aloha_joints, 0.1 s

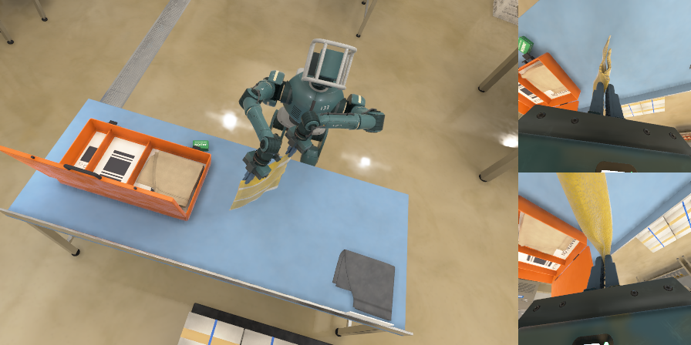R joints 122 13 -110 46 -82 94 -115, 635 -193 424, 33 -25 -91, 59 80 0, 4. L joints 134 7 -103 76 128 -84 29, 447 -50 427, 18 -14 -97, 60 80 -1, 6. Torso joints 399. Base. Camera 1257 -141 1599, -50 -1 -87, -26 96 14
[2.343, 0.116, -1.796, 1.318, 2.234, -1.459, 0.510, 0.05, 2.137, 0.223, -1.913, 0.809, -1.428, 1.642, -2.012, 0.04, 0.399, 0.000, 0.000, 0.000]

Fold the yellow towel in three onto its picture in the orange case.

[2.380, 0.052, -1.816, 1.274, 2.257, -1.441, 0.603, 0.07, 2.144, 0.239, -1.907, 0.824, -1.453, 1.587, -2.098, 0.01, 0.398, 0.000, 0.000, 0.000]
